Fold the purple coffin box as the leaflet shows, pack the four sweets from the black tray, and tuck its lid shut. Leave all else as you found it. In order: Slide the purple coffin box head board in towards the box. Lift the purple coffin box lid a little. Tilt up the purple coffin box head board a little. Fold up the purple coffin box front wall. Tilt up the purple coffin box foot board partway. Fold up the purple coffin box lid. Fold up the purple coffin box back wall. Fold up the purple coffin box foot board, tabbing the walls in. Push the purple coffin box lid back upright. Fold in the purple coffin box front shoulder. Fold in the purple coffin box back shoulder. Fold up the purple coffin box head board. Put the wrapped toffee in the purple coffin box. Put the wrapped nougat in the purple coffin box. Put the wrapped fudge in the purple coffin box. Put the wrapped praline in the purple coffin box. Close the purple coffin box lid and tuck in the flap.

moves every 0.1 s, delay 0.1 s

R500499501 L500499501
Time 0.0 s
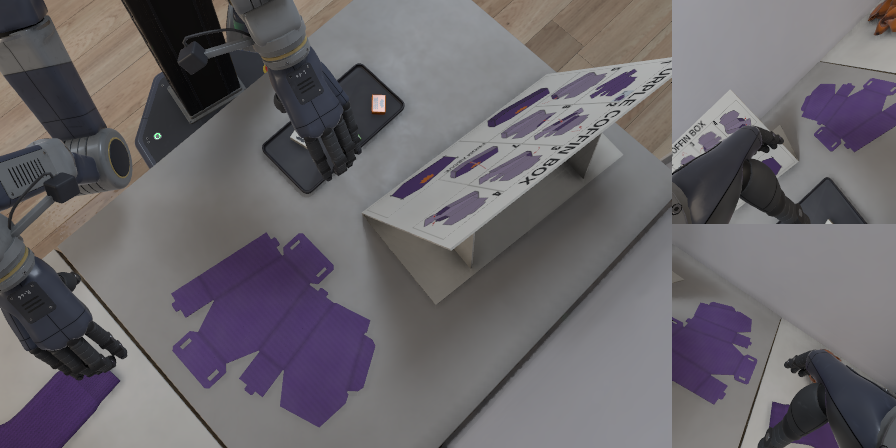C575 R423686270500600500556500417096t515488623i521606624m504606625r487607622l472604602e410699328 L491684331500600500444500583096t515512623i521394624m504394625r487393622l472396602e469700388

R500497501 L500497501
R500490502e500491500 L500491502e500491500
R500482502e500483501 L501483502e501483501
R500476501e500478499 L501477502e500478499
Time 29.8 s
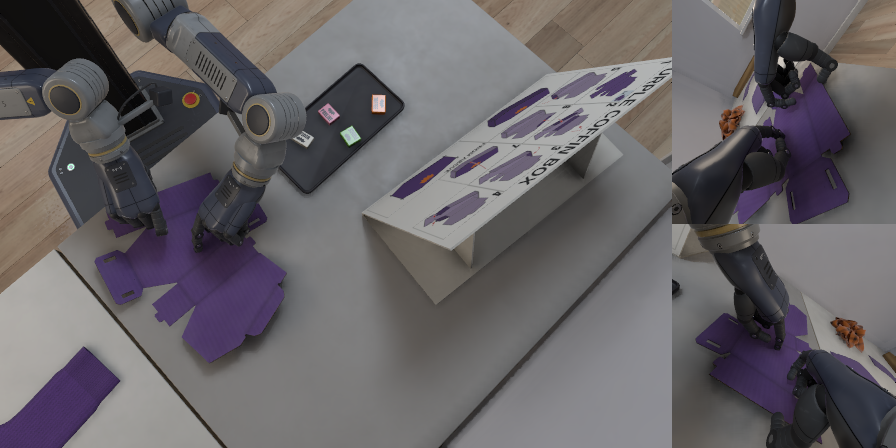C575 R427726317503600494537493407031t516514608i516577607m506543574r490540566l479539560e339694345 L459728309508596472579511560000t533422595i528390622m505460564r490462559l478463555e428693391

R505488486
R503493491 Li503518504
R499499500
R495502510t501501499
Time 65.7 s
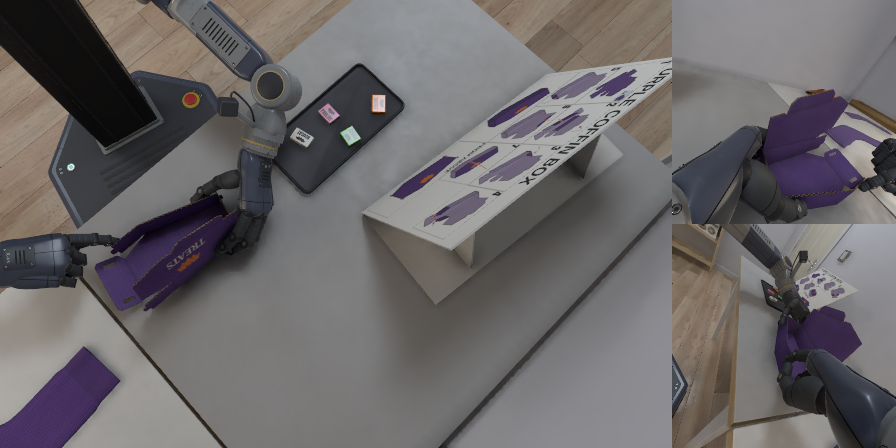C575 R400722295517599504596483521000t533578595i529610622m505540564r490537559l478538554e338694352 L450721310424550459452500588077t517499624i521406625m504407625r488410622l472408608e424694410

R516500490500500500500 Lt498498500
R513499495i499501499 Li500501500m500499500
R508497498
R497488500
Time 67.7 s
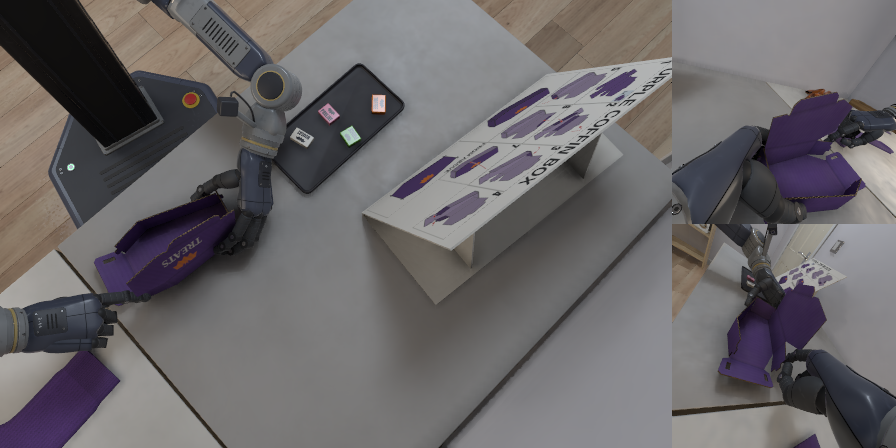C575 R412722275517599504596483521000t533578595i528610621m505540564r490537559l478538554e345691329 L450721310424550459453500588080t515501624i521407625m504406625r488410622l473408608e424694410

R498500519
R501499516i501500500
R501497511
R498488499
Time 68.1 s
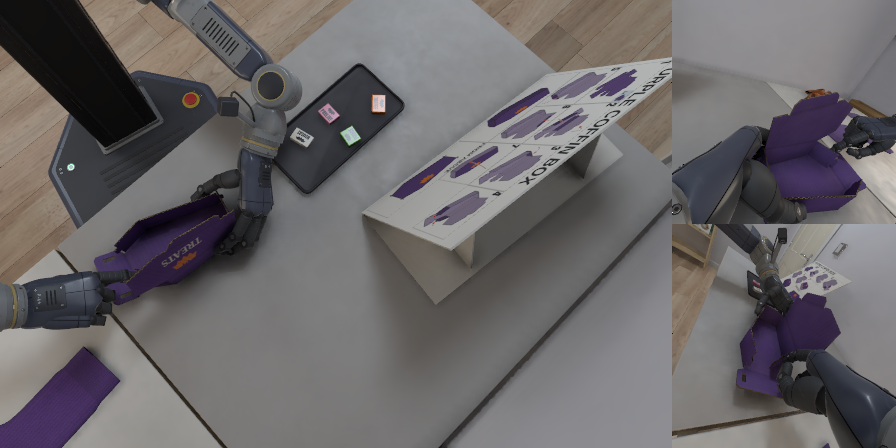C575 R412722282517599504596483521000t533578595i528610621m505540564r490537559l478538554e343693336 L450721310424550459453500588080t515501624i521407625m504406625r488410622l473408608e424694410

R493482489500498499500
R480491483502493495500
R468505483503487492500
R465512484503485491500
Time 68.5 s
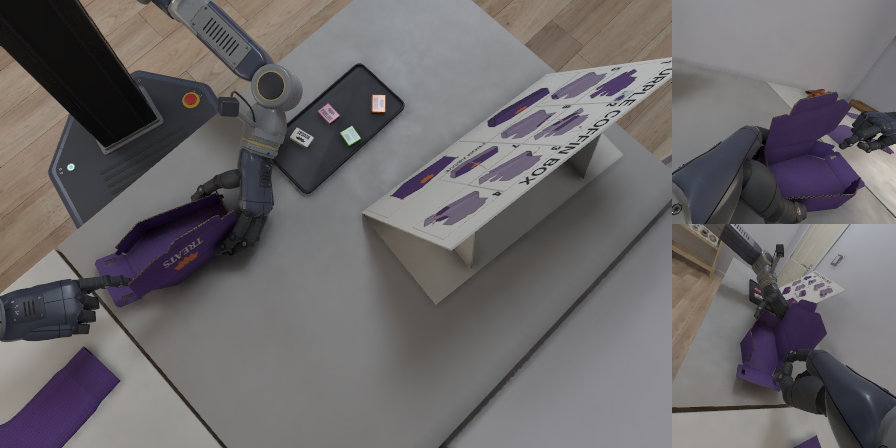C575 R406718277521598507594478528000t533578594i529610621m505540564r490537559l478538554e344692332 L450721310424550459453500588080t515501624i521407625m504406625r488410622l473408608e424694410

R469514487503487491500
R480518492503491494500
R491522497501494497500
R498521501
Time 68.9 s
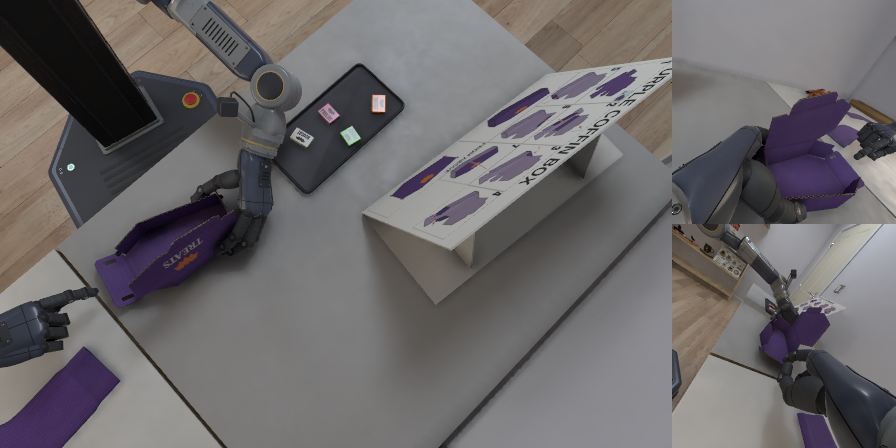C575 R395725272530594516584466542000t533578595i529610621m505540564r490537559l478538554e343690324 L450721310424550459453500588080t515501624i521407625m504406625r488410622l473408608e424694410

R501517502
R502512503
R502507502
R501503501500500500500
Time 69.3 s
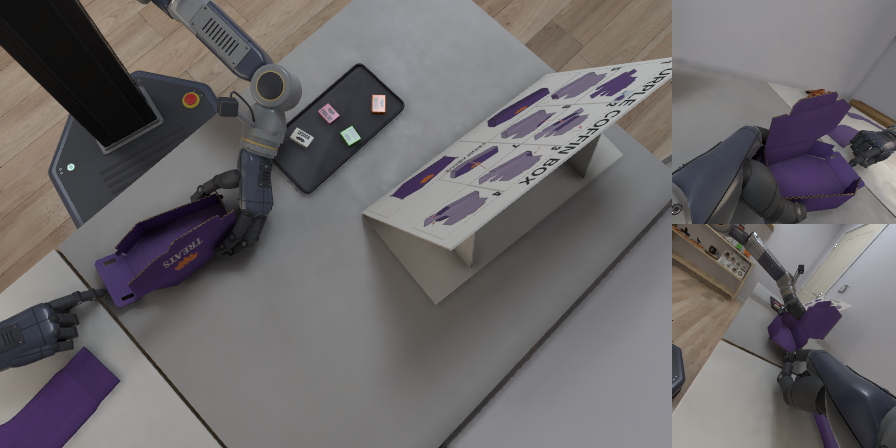C575 R395732273530594516583466543000t533578595i529610621m505540564r490537559l478538554e343689323 L450721310424550459453500588080t515501624i521407625m504406625r488410622l473408608e424694410

hold
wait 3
R501499503
R503498505500501500500
R506496508
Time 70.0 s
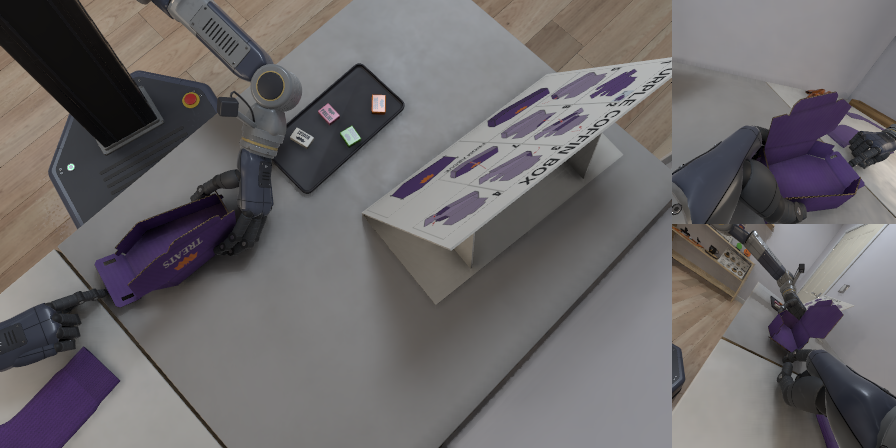C575 R396733273530594516583466543000t533578595i529610621m505540564r490537559l478538554e343689323 L450721310424550459453500588080t515501624i521407625m504406625r488410622l473408608e424694410

R508493511500501500500
R509489510
R509486508
R510487508
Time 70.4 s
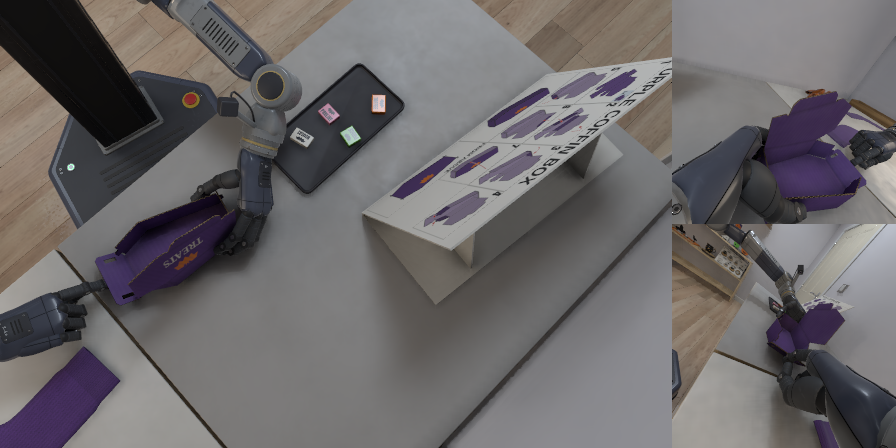C575 R399730277530594515584466542000t533578595i529610621m505540564r490537559l478538554e343691327 L450721310424550459453500588080t515501624i521407625m504406625r488410622l473408608e424694410

R511490508
R510493507i499501500
R508496506
R506498505
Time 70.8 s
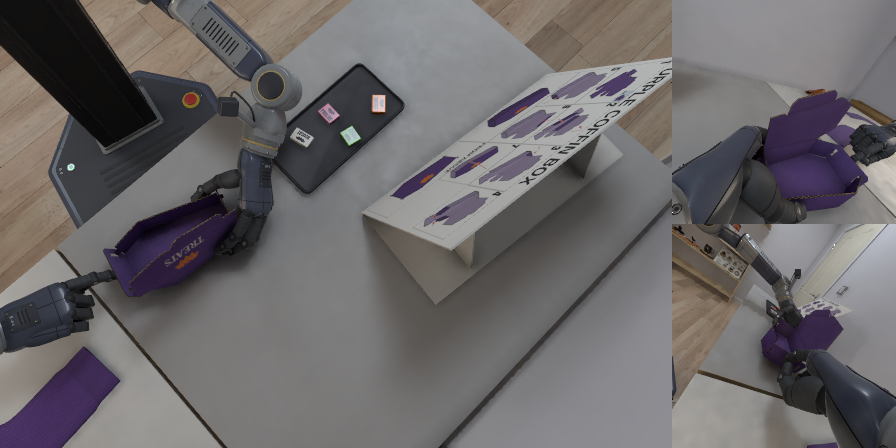C575 R404725280530594515584466542000t533578595i529609622m505540564r490537559l478538554e343691329 L450721310424550459453500588080t515501624i521407625m504406625r488410622l473408608e424694410

R505499503
R503500502i501502499
R502500502
Ri501503498
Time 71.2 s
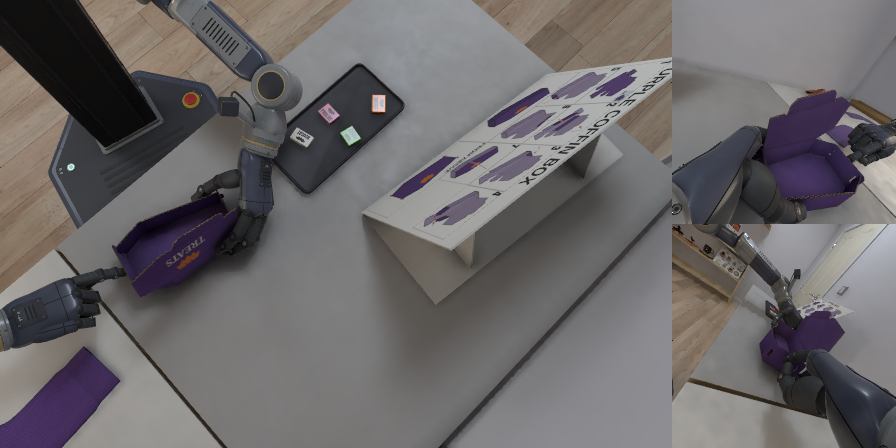C575 R406725281530594515584466542000t533578595i528607623m505540564r490537559l478538554e344691329 L451721310424550459453500588080t515501624i521407625m504406625r488410622l473408608e424694410

Ri501504498
Ri501506498
Ri501505498
Ri501505498
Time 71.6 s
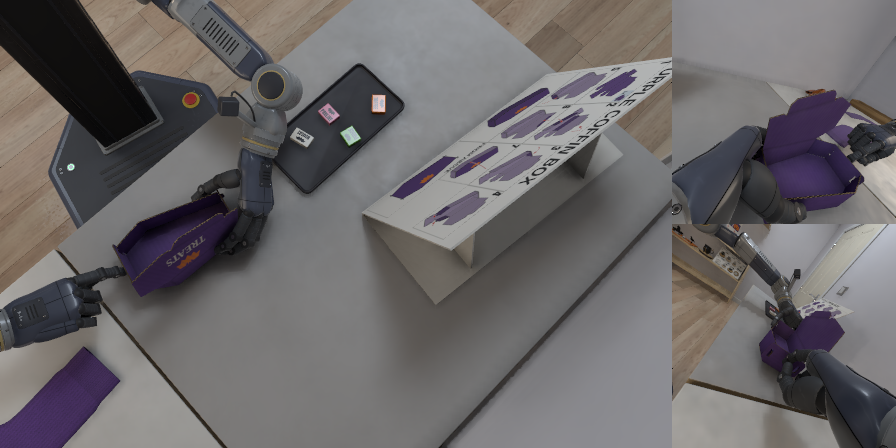C575 R406725281531594515584466542000t533578595i528608622m505540564r490537559l478538554e344691329 L451721310424550459453500588080t515501624i521407625m504406625r488410622l472408608e424694410

R498499500i502506497
R495497499
R491494497i501504498
R488489495i501503499
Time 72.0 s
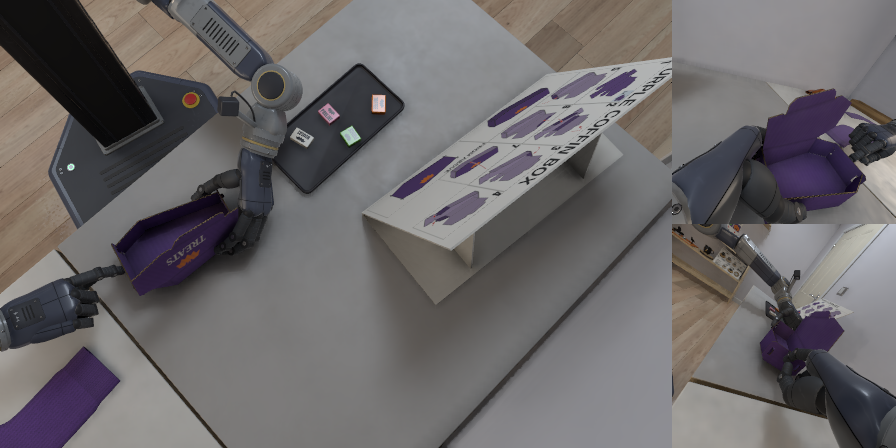C575 R405724281531594516584466542000t533578595i530612620m505540564r490537559l478538554e344691329 L450721310424550459453500588080t515501624i521407625m504406625r488410622l472408608e424694410

R487479496i499499501 Lt500500501i500498501m500498500r500497500l500498499
R489471500500501501500i499497502 Lt500505501i500494501m500494500r500491500l500493497
R492470506499506504500 Lt500507500i500493500m500492500r500487500l500494497
R494473510498512507500 Lt500507499i500494499
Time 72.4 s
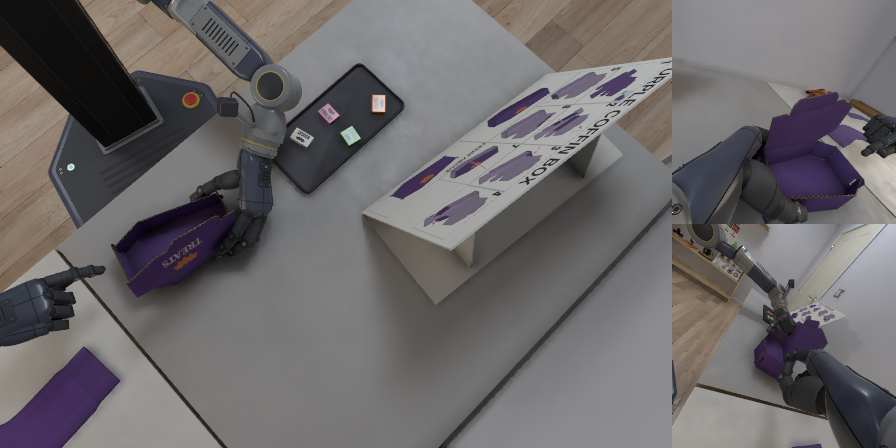C575 R400714279530594514585467540000t533578595i529611621m505540564r490537559l478538554e343691328 L450721310424550459453500588087t515504625i521402626m504402625r488405622l473405607e424694410

R497480514498517510500 Ll499494497
R499486516497520512500 Lt500502500l500496498
R501490514497519511500
R501493511498516509500 L500499501l500499500
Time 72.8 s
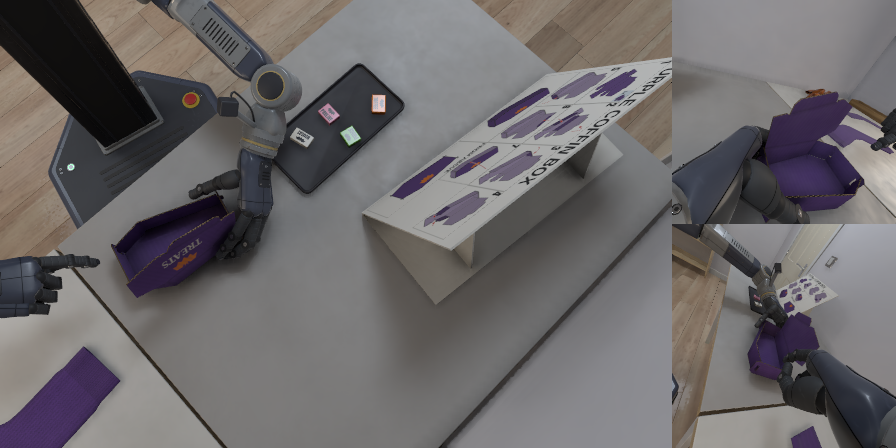C575 R398706285517599504597483517000t533578595i529610621m505540564r490537559l478538554e341693338 L450721310424550459453500588096t515510624i521398625m504398625r488397622l472399604e424694410

R500495508499510506500 L502499502
R500496505499506503500 L505498504
L509496507
L514494509500500499500
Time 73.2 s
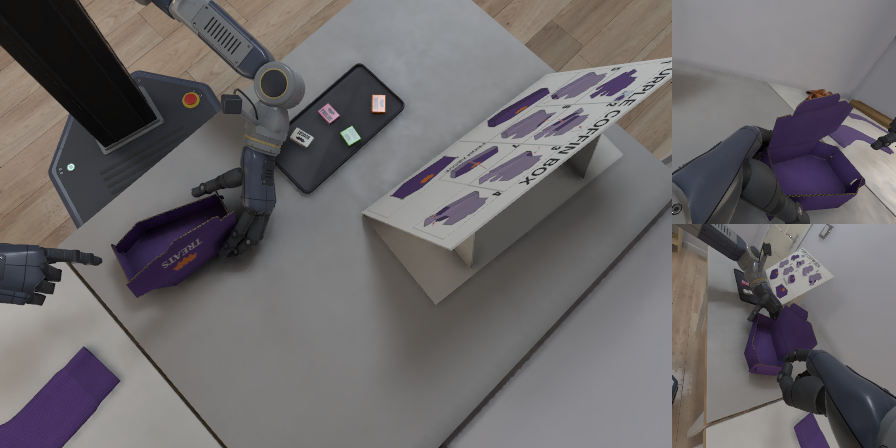C575 R398704288509600500600491503000t533578595i529610621m505540564r490537559l478538554e340694343 L452720311424550459453500588096t515509624i521398625m504398625r488397622l472399604e424694410

L519492512501501498500
L522489514502502495500
L525484513504505488500e501498466
L526480513507509481500
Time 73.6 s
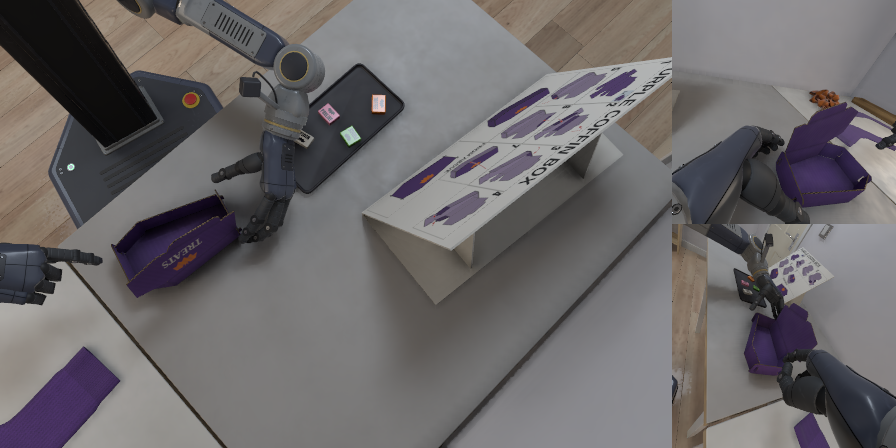C575 R398704288509600500600491503000t533578595i529610621m505540564r490537559l478538554e340694343 L461716317426556462455501589096t515509624i521398625m504398625r488397622l472400604e424694404

L526478513509512475500
L528477513510512471500
L525478512510511473500
L520482510509510477500
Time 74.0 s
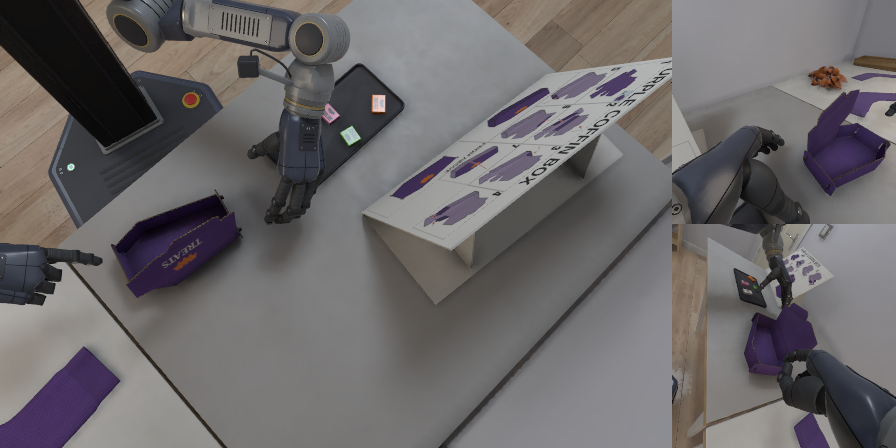C575 R398704288509600500600491503000t533578595i529610621m505540564r490537559l478538554e340694343 L474708323449584482471503596096t515509624i521398625m504398625r488397622l472400604e428692387

L513488507506507484500
L507493505503504491500
L503496502501502496500
hold
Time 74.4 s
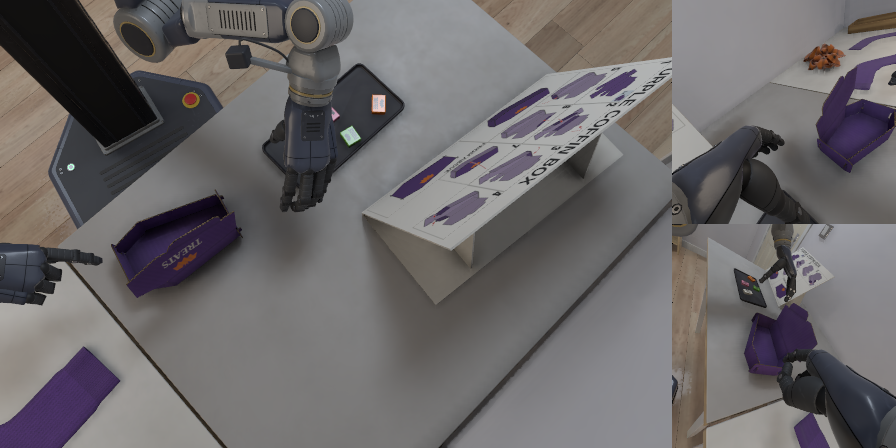C575 R398704288509600500600491503000t533578595i529610621m505540564r490537559l478538554e340694343 L480704326466594493479500598096t515509624i521398625m504398625r488397622l472400604e432690381

hold
L499500501
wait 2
Lm500501500
Lt500501500i498499500m500515499r499508501l499500500
Lt500502499i496498499m500543485r500536495l502519505
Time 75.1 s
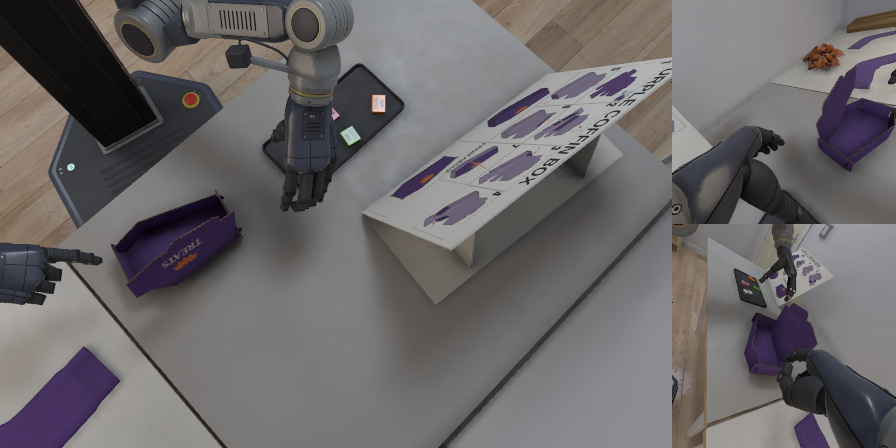C575 R398704288509600500600491503000t533578595i529610621m505540564r490537559l478538554e340694343 L480704326466594493480500598096t515509624i521398625m504398625r488397622l472400604e432690381

Lt500502499i495497499m501555461r501556473l506549496
Lt500502499m502541453r503552449l507560470
Lt500501500i498497499m502517464r501528455l504541452
Lm501503484r501507471l501514463
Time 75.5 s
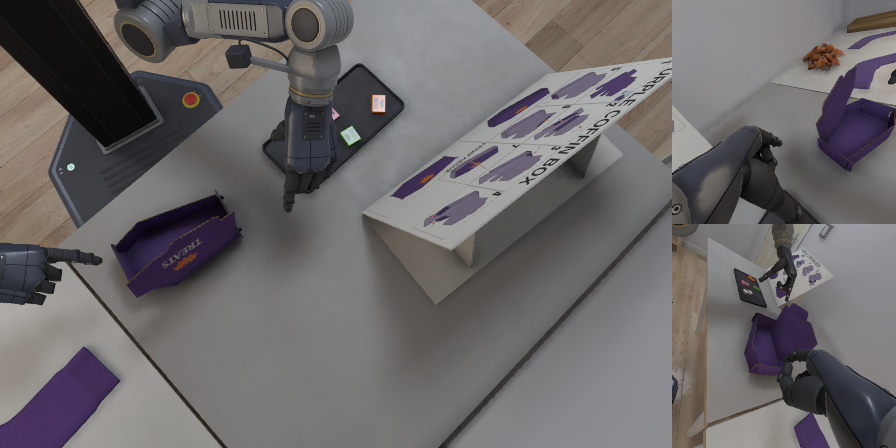C575 R398704288509600500600491503000t533578595i529610621m505540564r490537559l478538554e340694343 L480704326466594493480500598071t515511623i516395624m506455584r489458585l478457590e432690381

Ll500500482
Lr501500495l501500496
Rt500499502i499500500 Ll501500498
Rt499485515i496499501m500500502r500501500 Ll501500498
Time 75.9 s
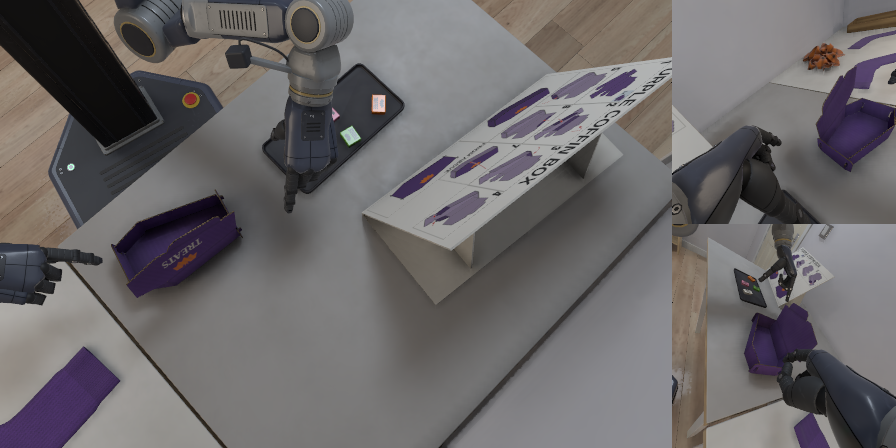C575 R398704288509600500600491503000t533578595i529610621m505540564r490537559l478538554e340694343 L480704326466594493480500598072t515512623i516395624m506456575r490460567l479462562e432690381

Rt494456530i491497502m501501505r500501501l500500501
Rt489428529i491496503m501503509r500501503l501500502
Rt486427515i491496502m501502507r500502506l501501504 Ll500499499
Rt487449501i494497501m500502505
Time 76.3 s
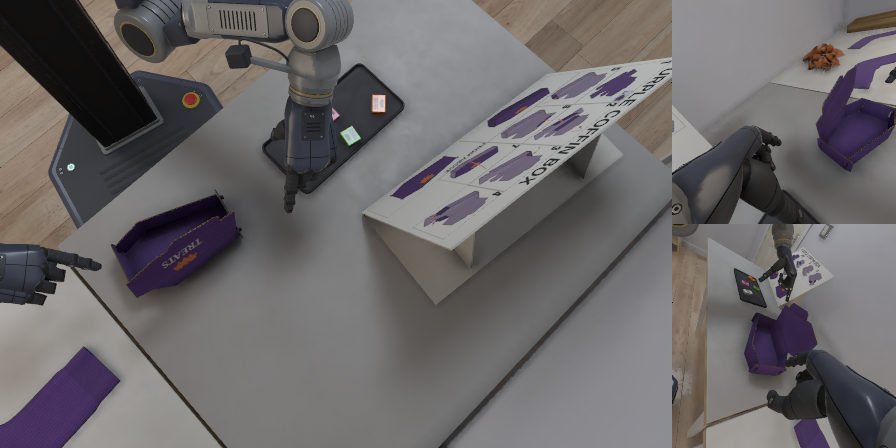C575 R398704288509600500600491503034t526526627i520608623m506542570r490538561l478538556e340694343 L480704326466594493480500598072t515512623i516395624m506456575r491460566l479462561e432690381

Rt492474495m500501503l500501503
hold
Rr500501501
L501500503500498499500t500492501i499508501
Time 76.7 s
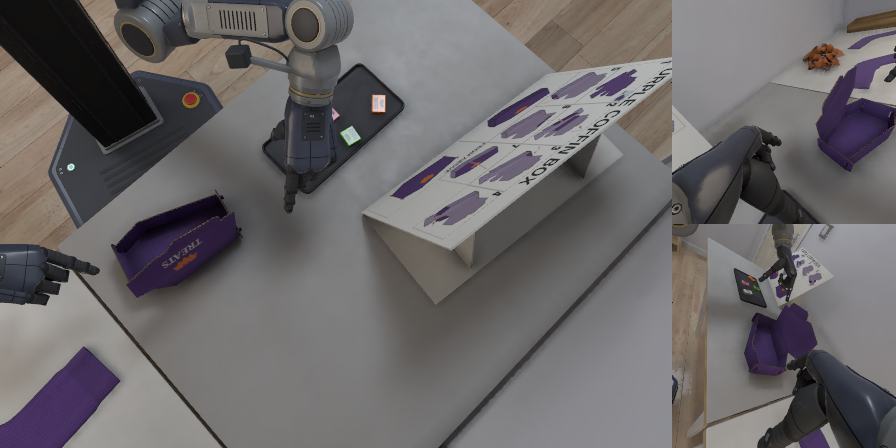C575 R398704288509600500600491503071t515489623i515606624m506543574r490540565l478539559e340694343 L480704326466594493480500598072t515512623i516395624m506456575r490460566l479461560e432690381

L504500506501495498500t500488501i499511501
L510501512503489497500t500487501i500512501
L518502520505482496500t500488500i500513500
L524503527506475495500t500487500i500513500
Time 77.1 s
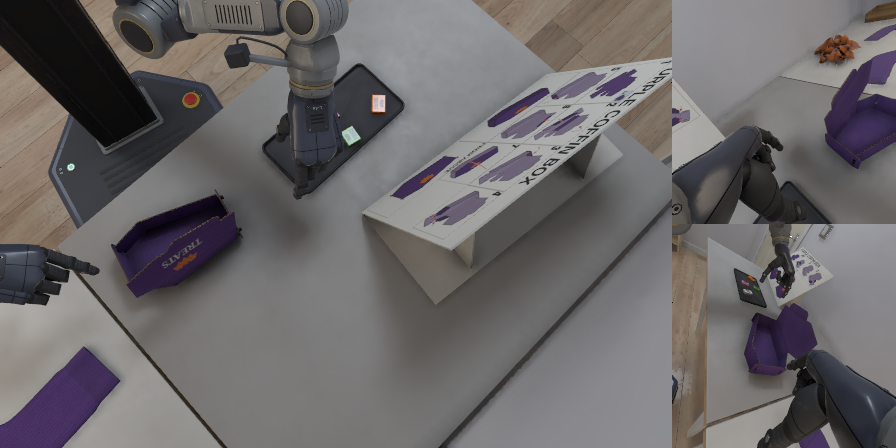C575 R398704288509600500600491503071t515488623i515605624m506543574r490540566l478539559e340694343 L484704330471595492468498595053t515500624i515407625m506456575r490460566l479461560e431691383

L529504532508470493500t500487500i500513500
L532504535509467492500t500487500i500513500
L533504535509466492500t500489500i500512500
L533505535509466492500t500491500i500505500
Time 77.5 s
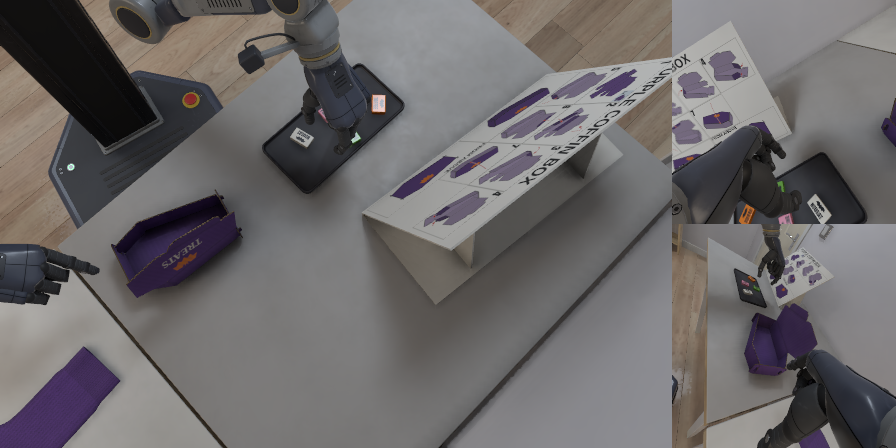C575 R398704288509600500600491503071t515488623i515605624m506543574r490540566l478539559e340694343 L498706344484599493428493569030t515485624i515424625m506456575r490460566l479461560e428693391

L533505535509466492500t500493500i500505500
L532506534509467492500t501494499i501510499m500500499r500499499l500500499e498499495
L531507532508469493500t500499500i500503500l500500499
L524512525507475494500t501491498i501509498
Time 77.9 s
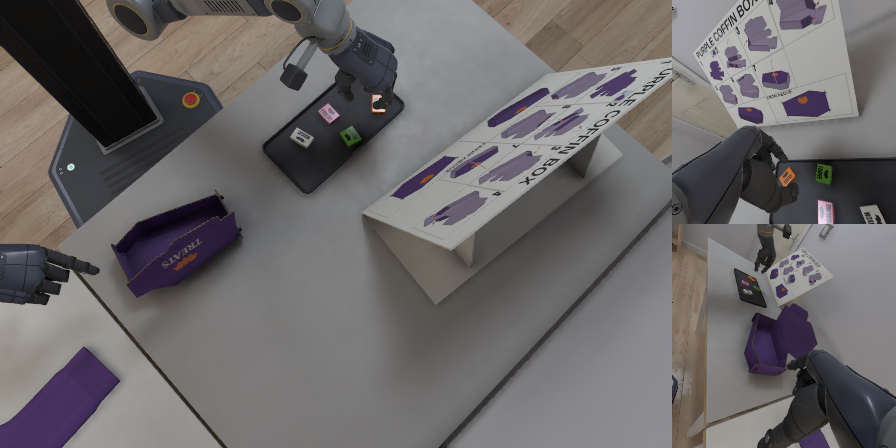C575 R398704288509600500600491503071t515488623i515605624m506543574r490540566l478539559e340694343 L513709360497600502403496523016t515476624i516433625m506456574r491460566l479461559e426693393

L514519515505485496500t499501500i499497500l500500501
L505520506502494498500r500500501l500500501
L501515503t499504501i499495501
L499508501500499500500
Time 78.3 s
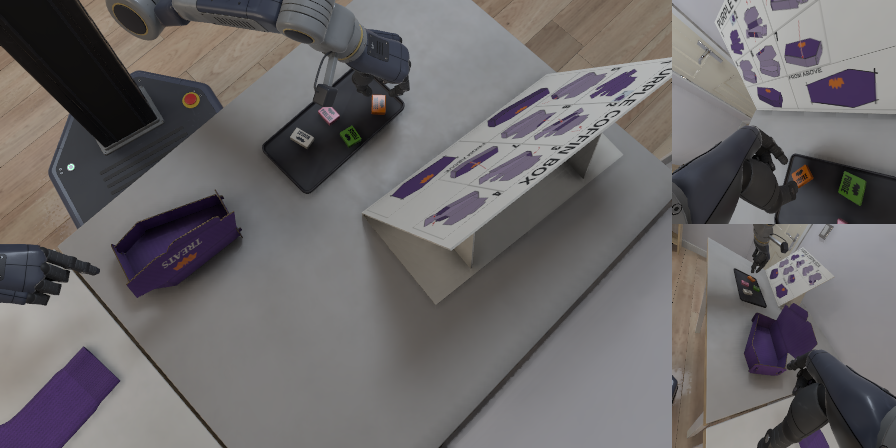C575 R398704288509600500600491503071t515488623i515605624m506543574r490540566l478539559e340694343 L519716366501600507400500503016t515475624i515432625m506456574r491459566l479461560e426693393

L499503500
hold
hold
hold
L499504501
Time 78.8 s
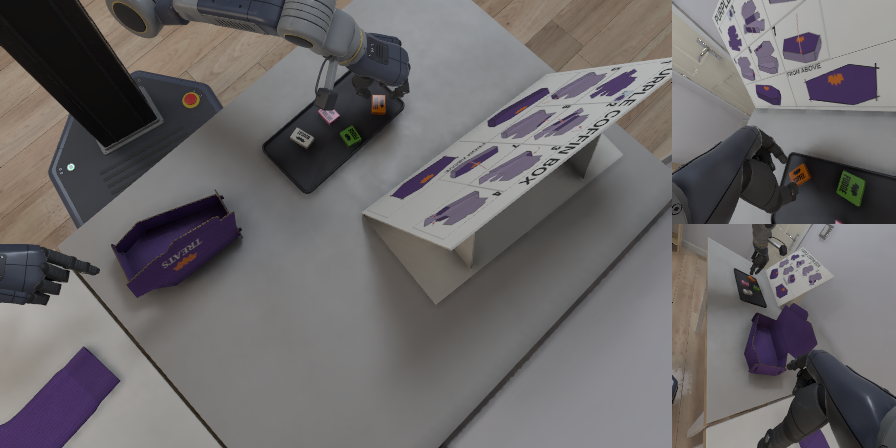C575 R398704288509600500600491503071t515488623i515605624m506543574r490540566l478539559e340694343 L519718366500600507400500503017t515476624i515431625m506456574r491459566l479461560e426693394

L500510502500499500500
L500515502500498500500
L500516502500498500500
L499512501
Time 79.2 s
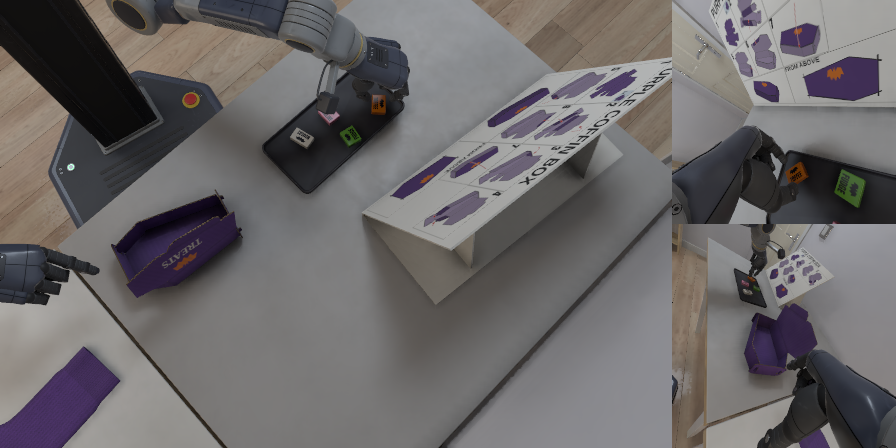C575 R398704288509600500600491503071t515488623i515605624m506543574r490540566l478539559e340694343 L519722366500600507400500501017t515476624i515431625m506456574r491459566l479461560e425693396

L499507500
hold
Lt501500500
L500502501t501496500i500503500
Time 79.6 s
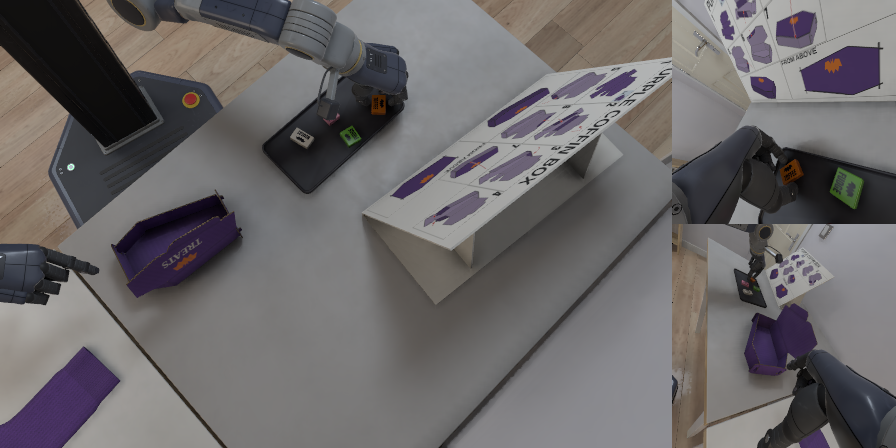C575 R398704288509600500600491503071t515488623i515605624m506543574r490540566l478539559e340694343 L519725366500600507400500500017t514476624i515431625m506456574r491459566l479461560e425693397

Lt501495500i500504500
Li500504500
Lt500495500i500505500
Lt500495500i500505500
Li501505500
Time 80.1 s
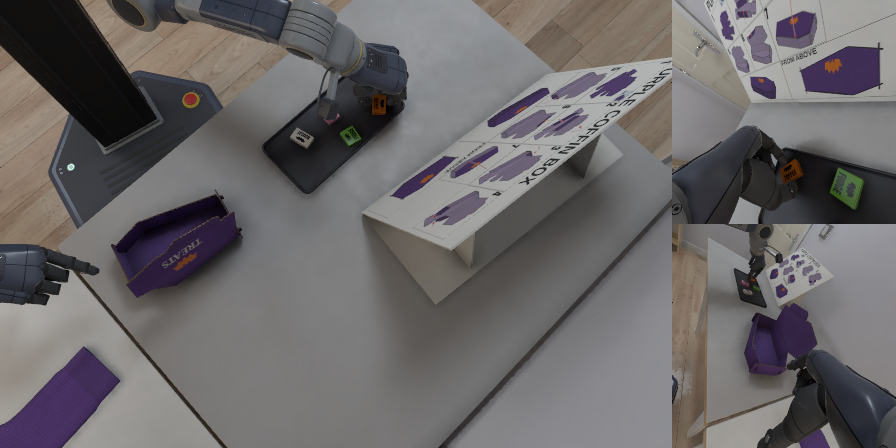C575 R398704288509600500600491503071t515488623i515605624m506543574r490540566l478539559e340694343 L519725366500600507400500500012t514473625i515434626m506456574r491459566l479461560e425693397

Lt501497500i501506500
Lt501496499i501505499r500500499l500500499
Lt501492497i501509497m500500497r499500497l501500497
Lt501490497i501509497
Lt501489497i501510497m500500497r500500497
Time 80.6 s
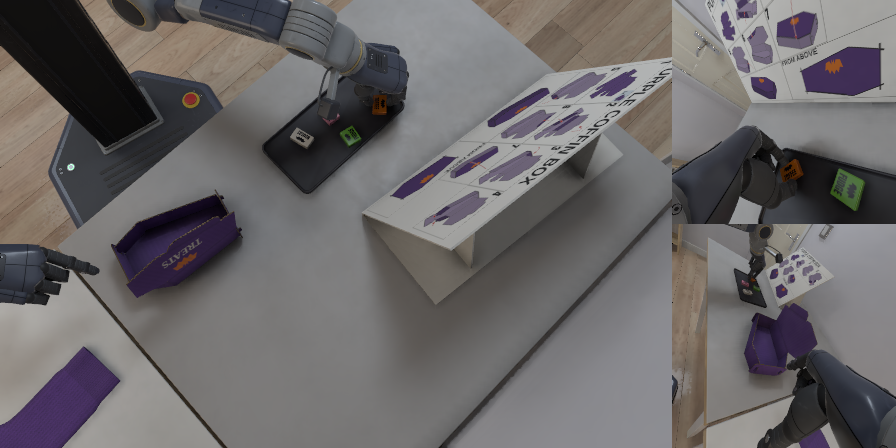C575 R398704288509600500600491503071t515488623i515605624m506543574r490540566l478539559e340694343 L520725366501600507400501500010t515471625i515436626m506456573r490459565l479461559e425694397

Lt501490498m500500497r500500497l501500497
Lm500500497
hold
Lm500500497r500500497l500500498
hold
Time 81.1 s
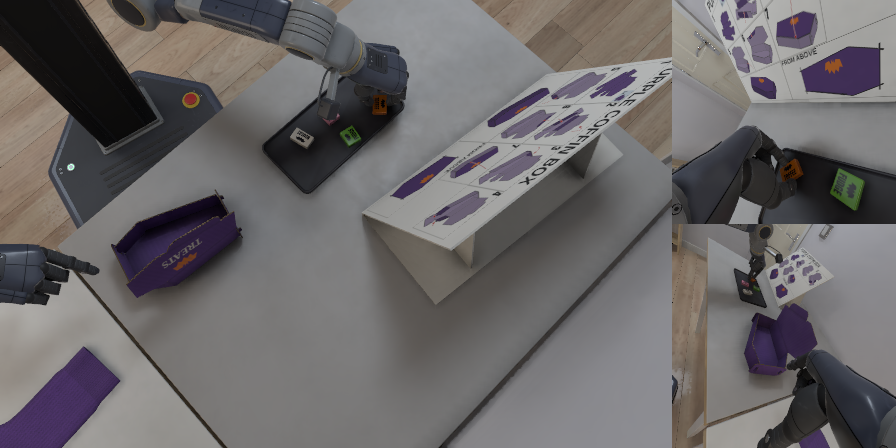C575 R398704288509600500600491503071t515488623i515605624m506543574r490540566l478539559e340694343 L520725366501600507400501500009t515470624i515436625m507456568r490460561l479461555e425694397

L499499501
L499494501m500500497r500499498l500499498
L499485501
L497477500500502500500
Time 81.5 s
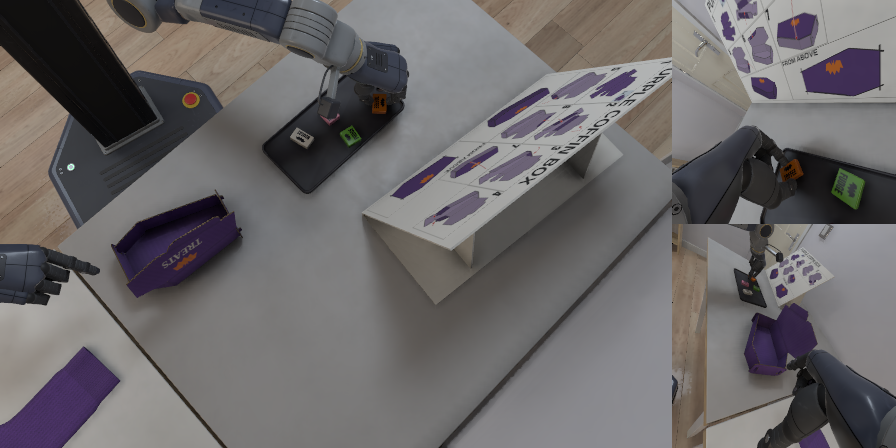C575 R398704288509600500600491503071t515488623i515605624m506543574r490540566l478539559e340694343 L519724366500600507400500500009t515471624i515436625m507456565r490459558l479460553e425693397

L490477495500509500500m500499498r500499498l500499499
L482480490500517500500
L473486485500527500500
L466492481500535500500r499499499l500499499
